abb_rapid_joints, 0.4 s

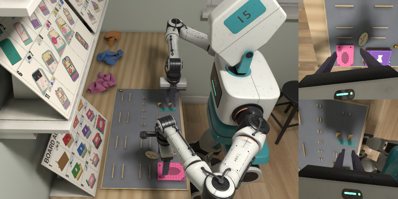R joints 97 38 -94 130 94 -86 1, 316 -116 883, 0 0 -100, -100 -1 0, 28. L joints 102 59 -103 126 94 -84 -105, 364 229 873, 0 -1 -100, 16 -99 1, 96. Torso joints 304. Base. Camera 417 828 1863, 1 -70 -71, -100 -2 1
T_ROB_R: MoveAbsJ [97.0,38.1,-94.2,129.9,94.5,-86.5,1.1], vmax, fine, tool0;
T_ROB_R: g_MoveTo 27.7;
T_ROB_L: MoveAbsJ [102.4,58.7,-103.4,125.8,93.7,-83.6,-104.8], vmax, fine, tool0;
T_ROB_L: g_MoveTo 95.8;
Set_torso [303.9];
Set_base [0.0,0.0,0.0];

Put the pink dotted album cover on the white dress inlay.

T_ROB_L: MoveAbsJ [101.6,61.0,-103.6,124.7,92.8,-83.8,-116.3], vmax, fine, tool0;
